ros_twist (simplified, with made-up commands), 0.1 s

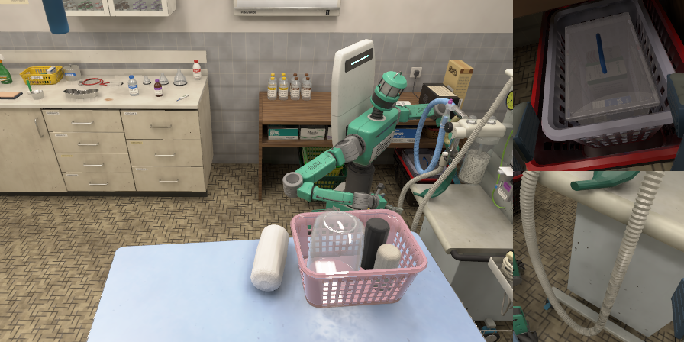R 335 -359 726, 44 83 -34, 88 -47 0, 116. L 297 674 497, -54 68 -50, 78 63 0, 100. Base. Camera 786 -1985 1908, -53 65 -54, 77 63 0

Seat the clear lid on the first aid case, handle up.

finished: true
